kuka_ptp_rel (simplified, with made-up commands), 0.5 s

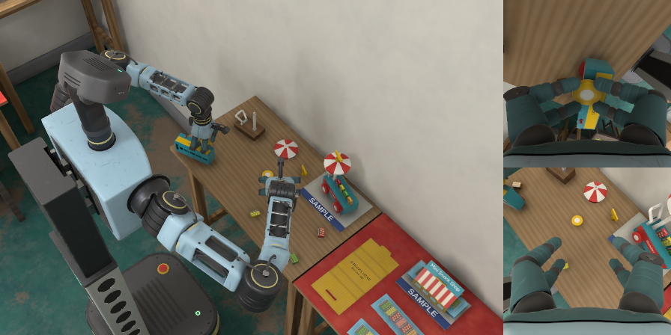R joints 53 79 -71 123 80 -39 81, 461 -202 152, 41 50 -76, 77 -64 0, 70, tips 19 -43 131, 19 43 131, -19 43 131, -19 -43 131. L joints 59 40 -80 108 65 -88 97, 412 119 69, 0 0 -100, -87 -50 0, 14, tips 19 15 108, 19 -16 108, -19 -15 108, -19 15 108. Torso joints 720. Base. Camera -186 -909 1578, 35 46 -81, 78 -63 -2

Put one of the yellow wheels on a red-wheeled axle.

L: PTP_REL {A1 -0.28, A2 -0.10, A3 -0.10, A4 -0.38, A5 -0.28, A6 0.32, A7 -0.21}
L: SET_thumb({thumb_x 0.0, thumb_y 4.9, thumb_z 3.2})
L: SET_index({index_x 0.0, index_y -7.5, index_z 4.8})
L: SET_middle({middle_x 0.0, middle_y -7.3, middle_z 4.4})
L: SET_ring({ring_x 0.0, ring_y 8.0, ring_z 4.4})
